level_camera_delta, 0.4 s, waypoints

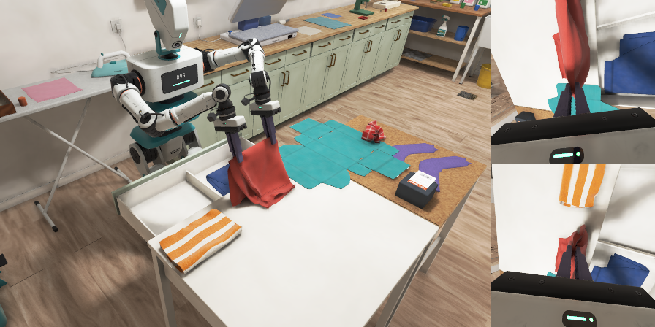R -4 761 1078, 25 93 -26, -69 37 62, 9. L 134 760 1213, 26 93 -25, -66 36 66, 9. Base. Camera 1099, 2 59 81, 100 -3 0

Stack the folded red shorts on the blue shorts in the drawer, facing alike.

R476459523500500500495 L476459524500500500496
